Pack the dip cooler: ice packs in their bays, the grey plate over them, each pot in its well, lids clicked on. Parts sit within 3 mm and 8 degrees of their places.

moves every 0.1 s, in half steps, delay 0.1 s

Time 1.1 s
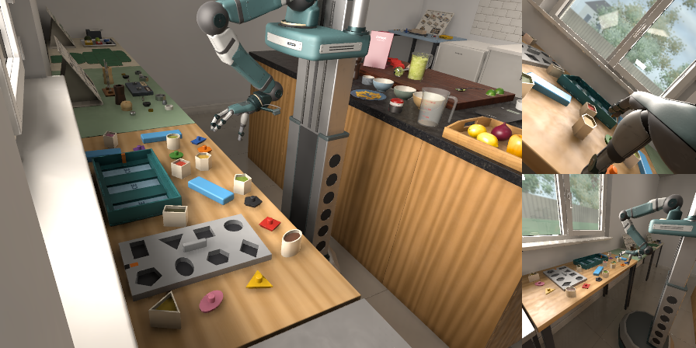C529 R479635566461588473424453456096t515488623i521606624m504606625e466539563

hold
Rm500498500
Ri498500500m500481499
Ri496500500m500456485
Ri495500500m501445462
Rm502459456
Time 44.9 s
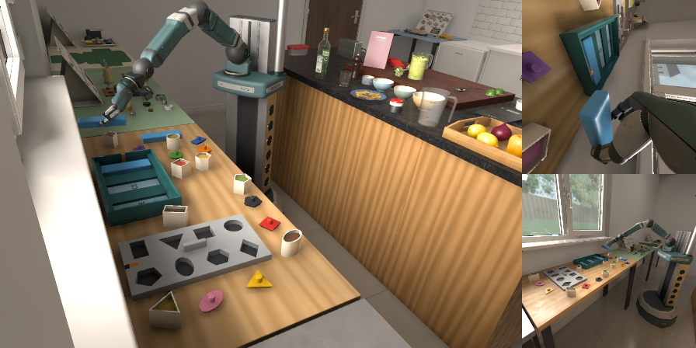C529 R369627572427567486519500402030t516516624i515577625m506544565e441547669

R520434593502506499500
R520434593502506499500
R520436593502506499500m500501499
R520436593502506499500
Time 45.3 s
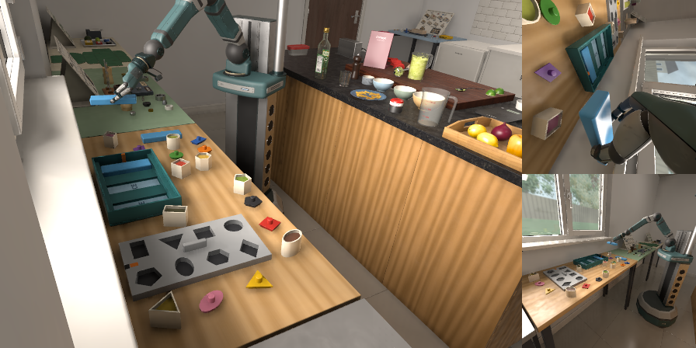C529 R374613592427567489515500401030t516516624i515577625m506544563e448529684

R518438587502506499500
R515452569502506499500
R509468548
R501484524500502500500
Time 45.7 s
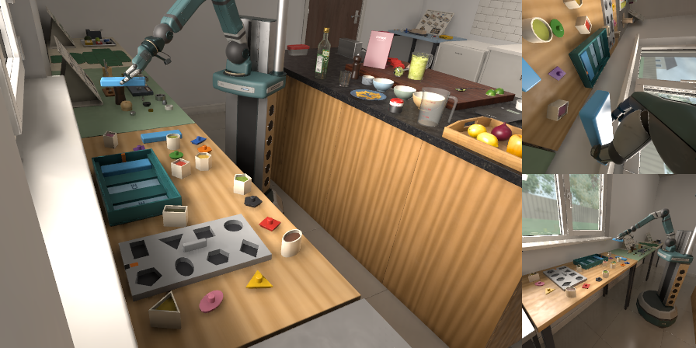C529 R379602608427568492511500401030t516516624i515577625m506545562e457518699

R497494510
hold
R498498501
hold
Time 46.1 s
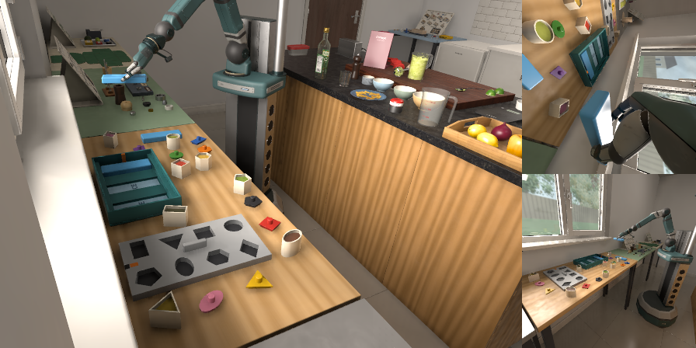C529 R379601610427567492510500401030t516516624i515577625m506545562e459517702

hold
Rt500520496i503479496
R498498501
hold
hold
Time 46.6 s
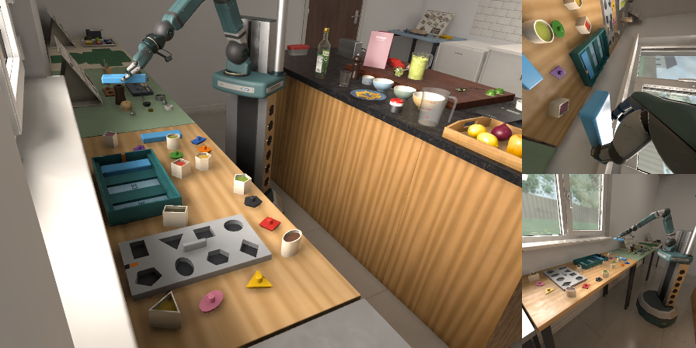C529 R379600610427567492510500401030t516516624i516578625m506545562e459517702

hold
B499500504
B494500517
R501498502500500500500 B488500535
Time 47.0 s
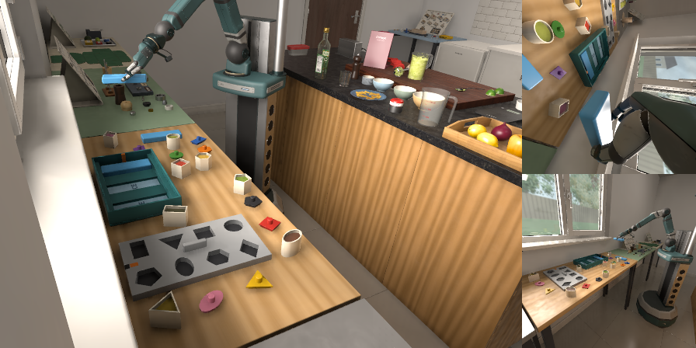C529 R380600609427567492511500401030t516516624i516578625m506545562e459517702

R506496501 B483499551
B479499562
B478499566
B478499564
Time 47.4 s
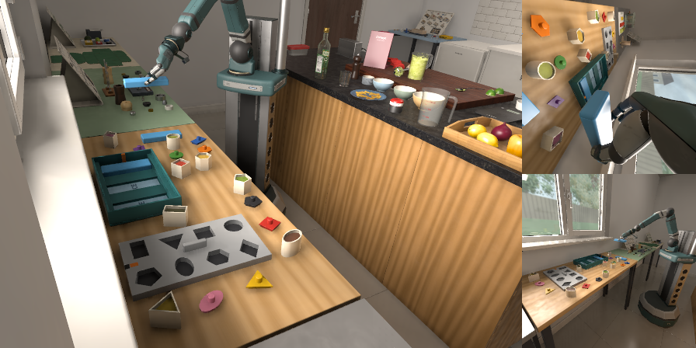C529 R405600601429568480527500404030t516516624i516578625m506545562e467517705

R500500500 B481499557
B485499544
B490500527
R497500500 B496500510
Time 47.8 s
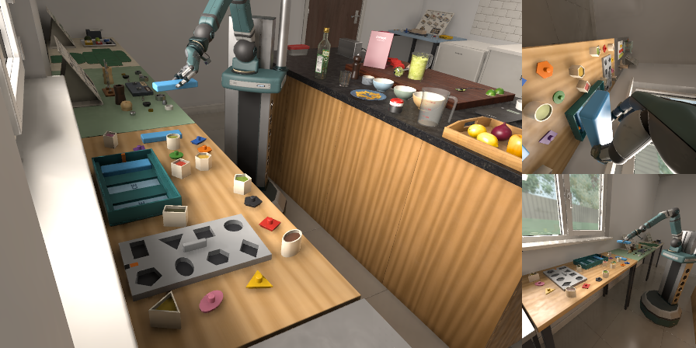C529 R431600597433567469541500409030t516516624i516578625m506545562e477517709

R496500501
hold
hold
hold
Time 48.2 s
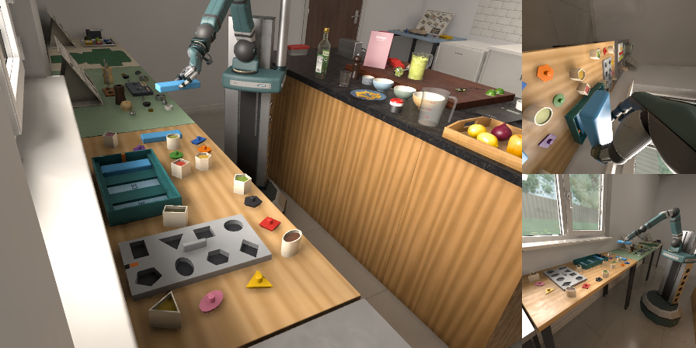C529 R432600597433567469542500409030t516516624i516578625m506545562e478517710

hold
hold
hold
R478498501500504500500
R456498501500508500500
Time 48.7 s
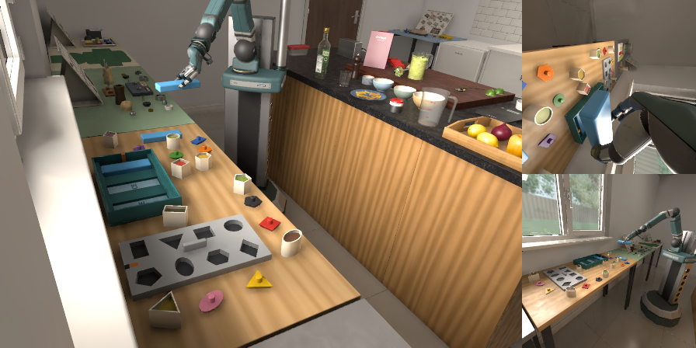C529 R431600597433567469541500409030t516516624i516578625m506545562e478517710

R426500501500512500500
R404498503500516500500
R392498504500518500500
R390498504500518500500
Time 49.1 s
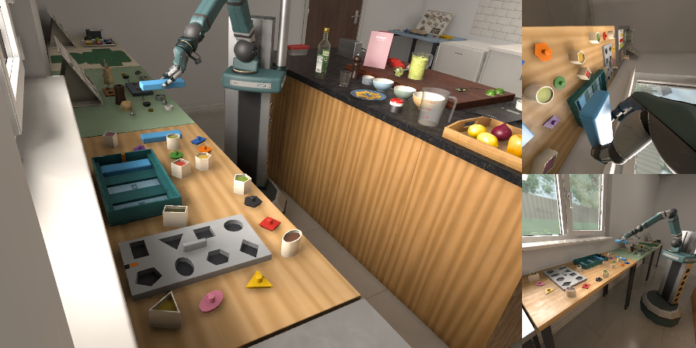C529 R414600598430568477532500405030t516516624i516578625m506545562e474519707

R388498505498518501500
R386498506498516501500
R388498505501516502500
R388496505500516500500
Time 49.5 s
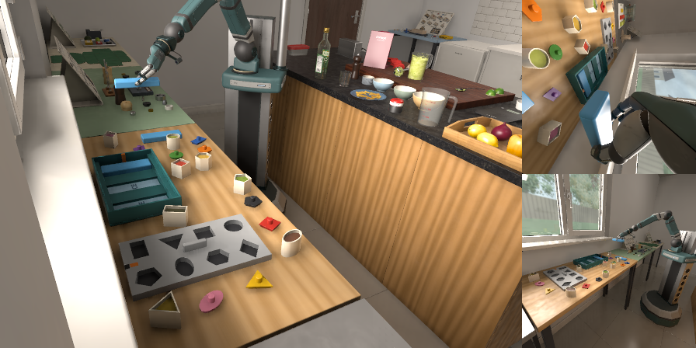C529 R391600599428568486520500402030t516516624i516578625m506545562e465524702

R391496505498514501500
R396498506498514501500
R416498506498510501500
R442498504500506503500
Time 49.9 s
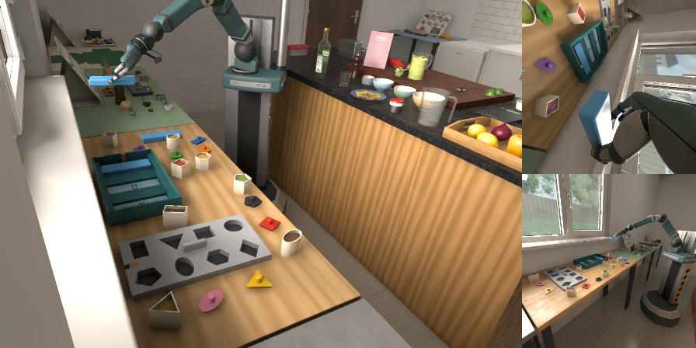C529 R368600601427568493509500400030t516516624i516578625m506545562e455531698

R471498502
hold
hold
hold
hold
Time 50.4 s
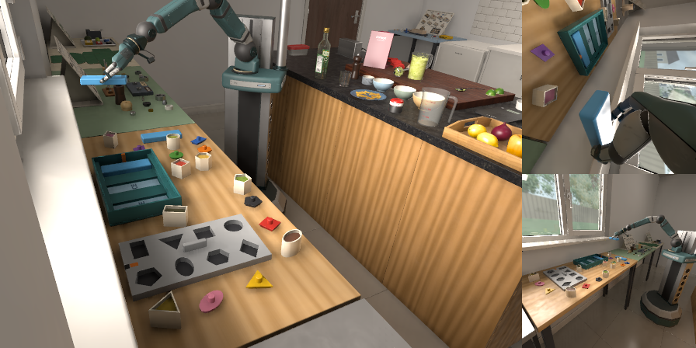C529 R363600601426567495507500400030t516516624i516578625m506545562e451534696

B500500501
B497500510
B491500525
R503496500 B486499543
R504494502 B482499557
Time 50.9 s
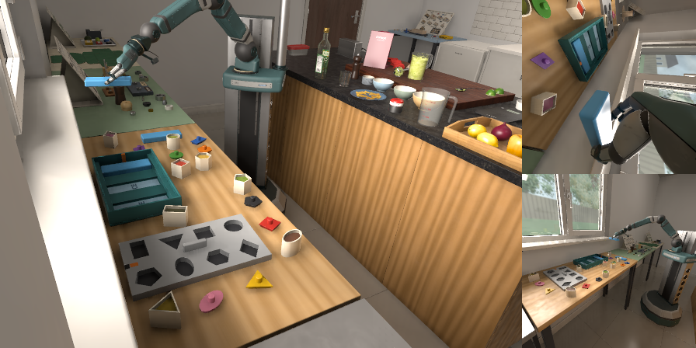C529 R371600597426567491512500401030t516516624i516578625m506545562e453534697

R504498499 B479499564
B478499566
B479499563
B482499553
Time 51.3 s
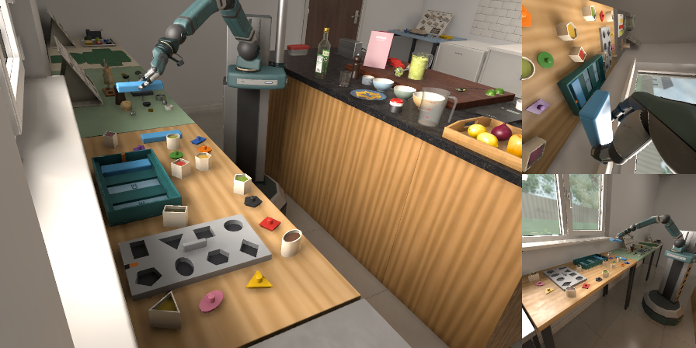C529 R404600586429567477531500405030t516516624i516578625m506545562e466534699

B487499539
R497500500 B493500521
B501500510
R497500500 B514500513
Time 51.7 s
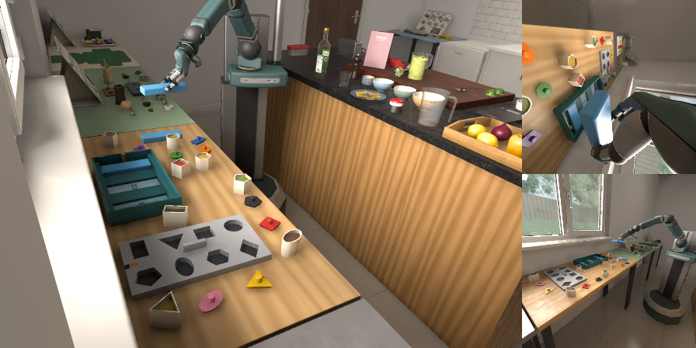C529 R422600583432567470540500408030t516516624i516578625m506545562e473534702

B530501528
R505502494 B544501543
B552502551
B557503557
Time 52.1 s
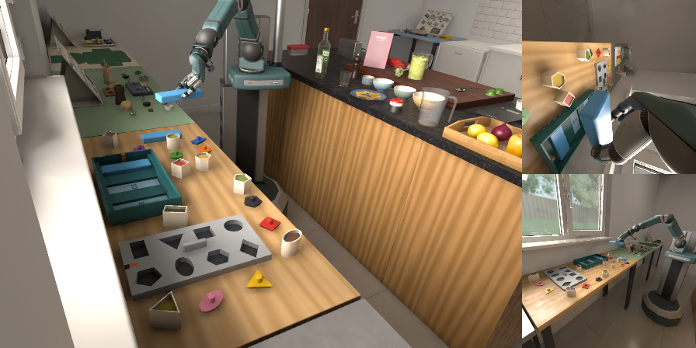C529 R443600563435567464549500413030t516516624i516578625m506545562e481534690

R501496502 B557503557
R503498500 B551502549
B541501539
R496496505 B527501527
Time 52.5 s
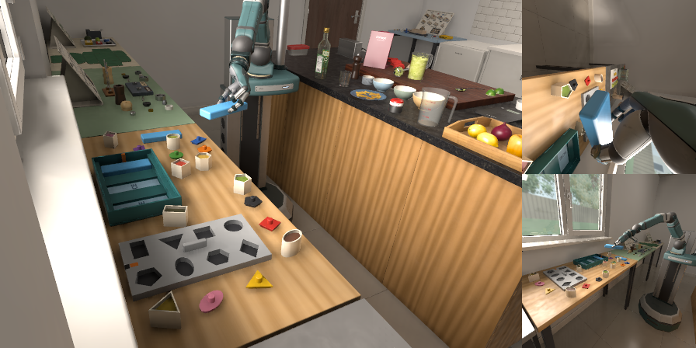C529 R482600535442567454562500421030t516516624i516578625m506545562e500534666

R496496505 B512500512
R496496505 B510500493
B520500476
R501502494502500499500 B535499460
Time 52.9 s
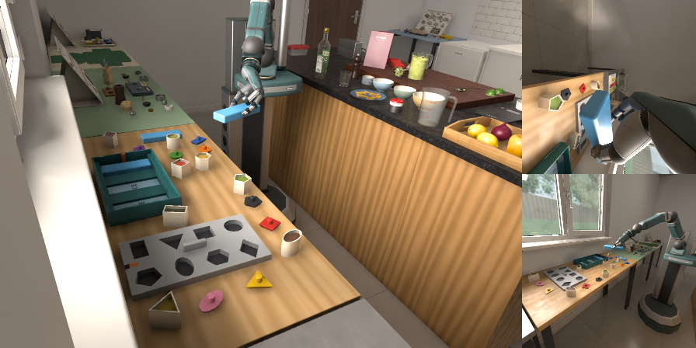C529 R488599530442567453563500422030t516516624i516578625m506545562e506534659

R504506492 B548498448
R496500498 B556497440
B559497437
R499500498500500500500 B556497440
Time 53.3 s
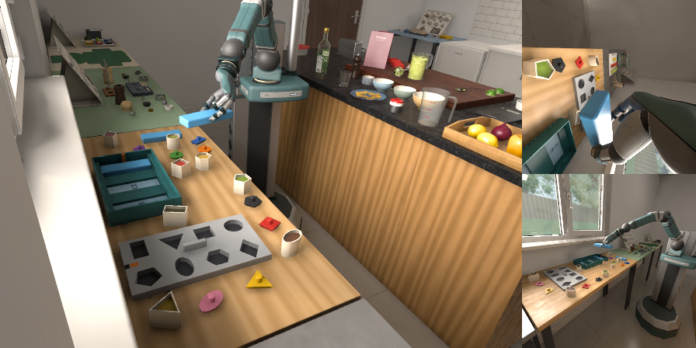C529 R463600515436567464549500413030t516516624i516578625m506545562e503534642

B551497446
R500498503 B541498456
B528499471
R502496503 B512500488
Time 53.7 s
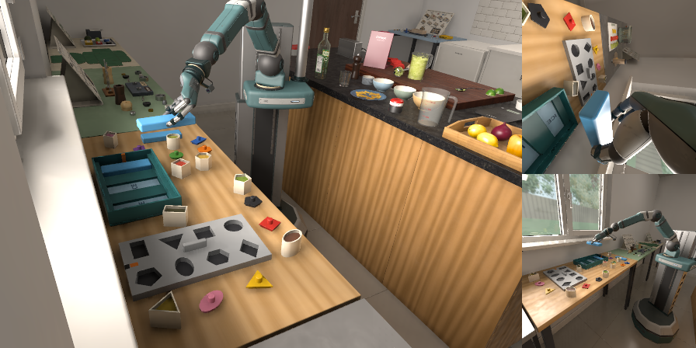C529 R438600504431568474536501407030t516516624i516578625m506545562e496534623

R504494505
Rt501520496i501479496
hold
hold
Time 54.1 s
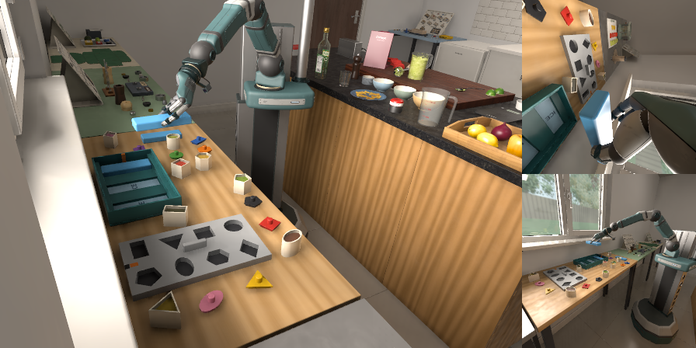C529 R437600504431568474535500406030t516516624i515578625m506545562e495534620

hold
hold
R494518492
R487540480
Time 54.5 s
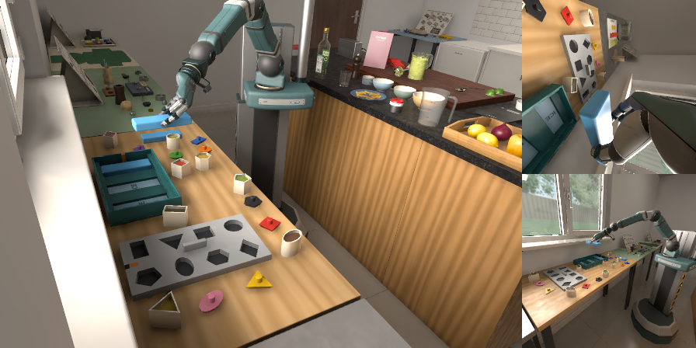C529 R437600504431567474535500406030t516516624i515578625m506545562e495534620

R476564465
R469582456
R466594453501500502500
R468594451
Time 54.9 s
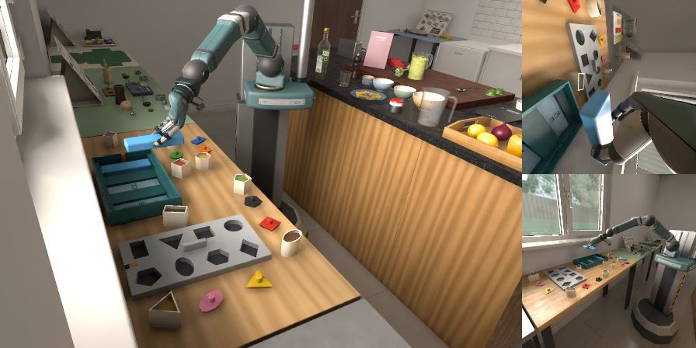C529 R431615496431568475534501406030t516516624i515578625m506545562e491544612

R469594453498500501500
R472592456
R476582465498500501500
R483568475
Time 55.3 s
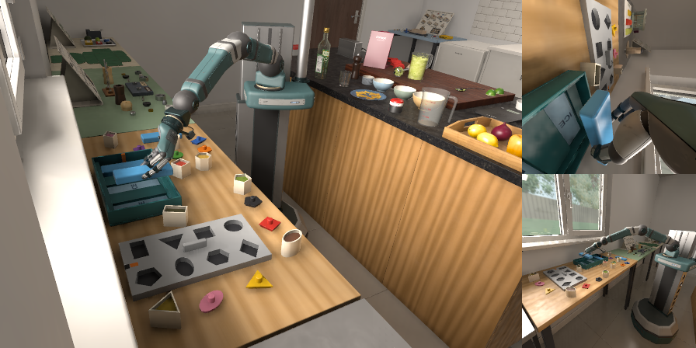C529 R425635486430567476534502406030t516516624i515578625m506545562e485566602

R492554486498500501500
R497542492
R498524497
hold
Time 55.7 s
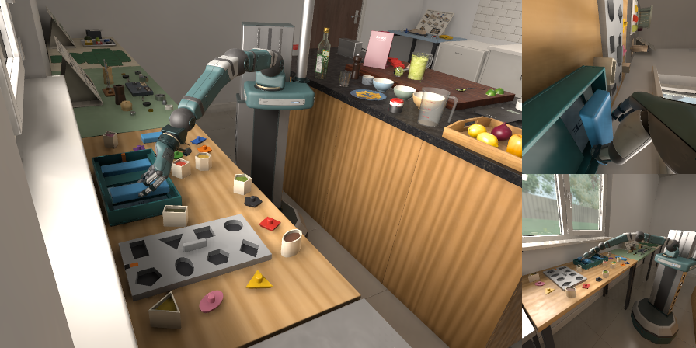C529 R422646484430567476534501406030t516516624i515578625m506545562e483579599

Rt500519496
hold
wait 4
R502506499
R503512500t499520497i503479496
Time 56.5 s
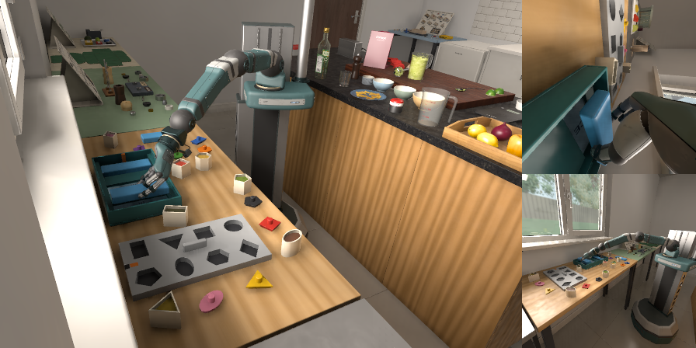C529 R422647484430567476534501406030t516516624i515577625m506545562e483580598

R503516500
R500514500
R500518500
R500522500
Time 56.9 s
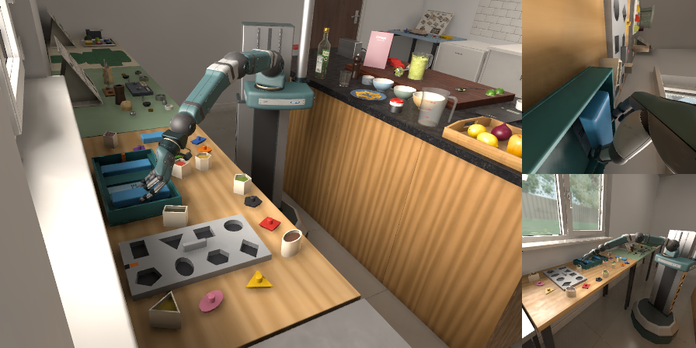C529 R423650483430567476534501406030t515516624i516577625m506545562e483583598

R500522500
R500520500
R500514500
hold
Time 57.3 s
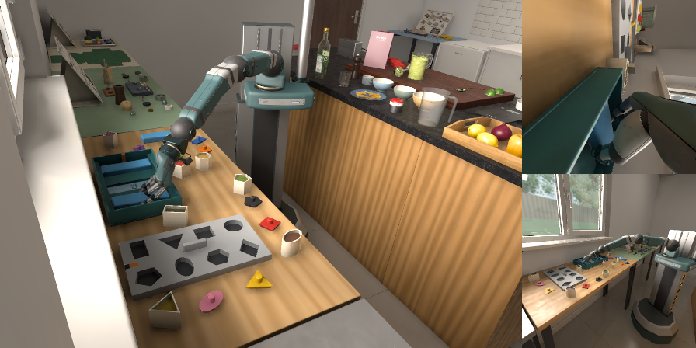C529 R423654483430567476534501406030t515516624i516577625m506545562e483586598

R502498499501498502500
hold
R502498499500500500500
hold
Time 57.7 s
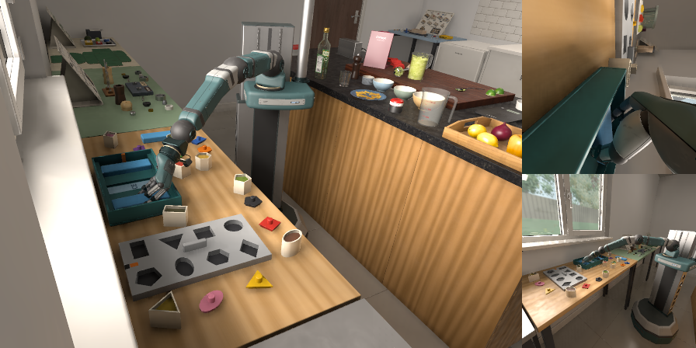C529 R423655483429566476534502406030t515516624i516577625m506545562e483587597

hold
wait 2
R503500500
hold
hold
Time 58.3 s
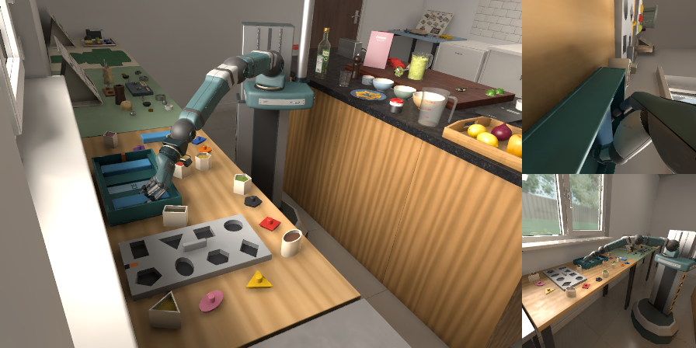C529 R423655483430567476534502406030t515516624i516577625m506545562e483586597

Rt501520496
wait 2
Rt501510499i501489499
Rt500499500i500499500
Rt500498500i500502500
Rt499496500i500504500
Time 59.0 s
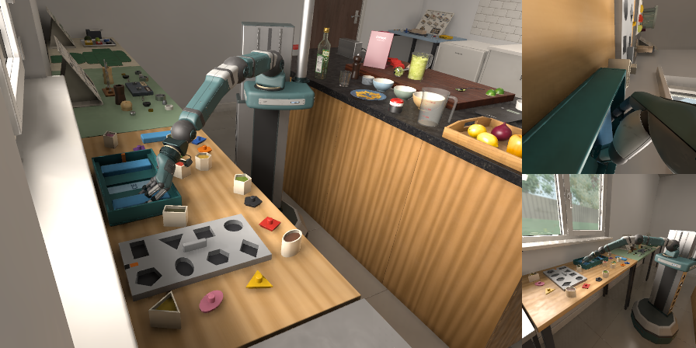C529 R423655483430567475534501406032t515515624i516578626m506545562e483586597

Rt499495500i500506500m500499503
Ri500505500m500499507
Rt500498500m500499508
Rm500500506
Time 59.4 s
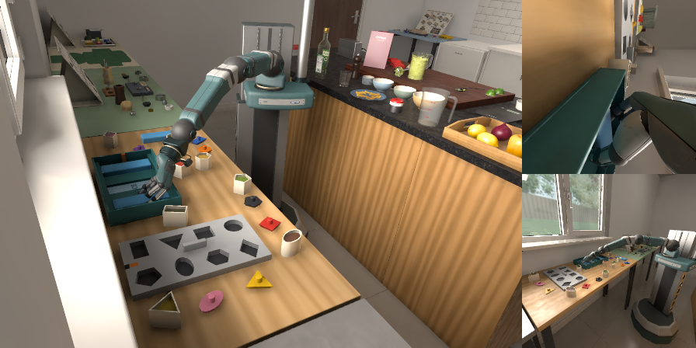C529 R423655483430567475534502406039t515509625i516583626m506544566e483586597

Ri499501500m500500505
hold
R500490500
R500470500m500500501
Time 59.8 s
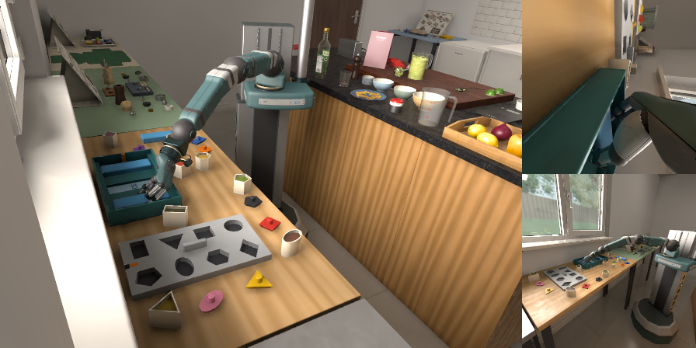C529 R423655483430567475534502406040t515509624i515584626m506543573e483586597

R495450516502504496500i500500499
R486442548504510489500
R479442574503516485500t500498500i500502500
R477452588507518482500
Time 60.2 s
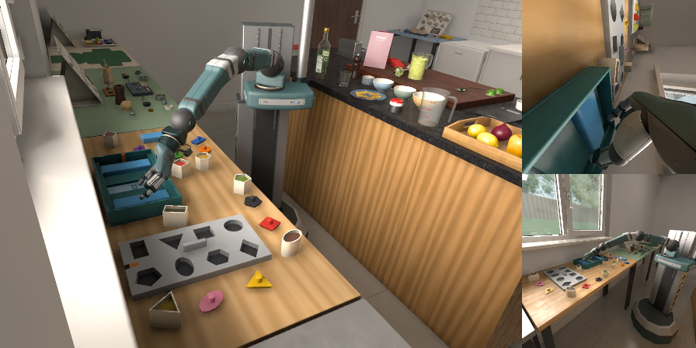C529 R422646488431569478531501405040t515509624i515584625m506543574e483575600

R474460595507522480500
R470464599506524478500
R469464601504526479500
R471464600503528478500
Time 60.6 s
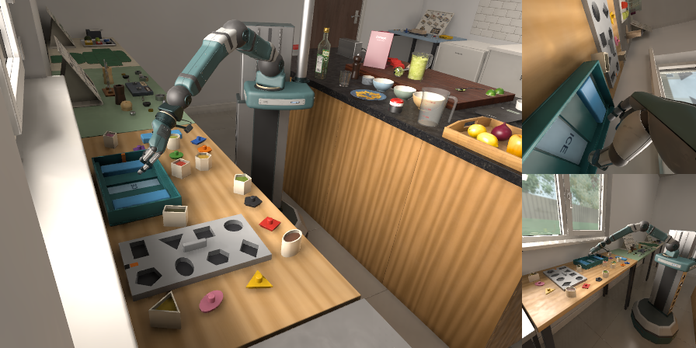C529 R417637508439579490517501401043t515507624i515586625m506543574e481555609

R470466599503530478500
R468468597503530478500
R468468597501530479500
R470468596500532480500
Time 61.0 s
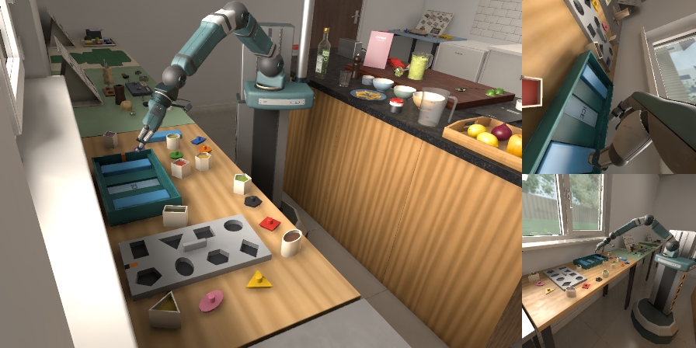C529 R412630529451587502496501400043t515507624i515586625m506543574e481541621

R470468593497532480500
R471470590497534480500
R471472587497532482500
R473472583495532484500
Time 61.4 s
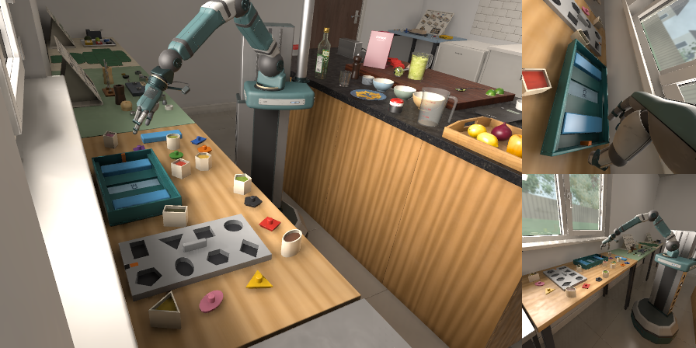C529 R408623549466593510473500404043t515507624i515586625m506543574e481532631

R475472582495532484500
R473474581495534484500
R475476579493534485500
R477476578492534486500
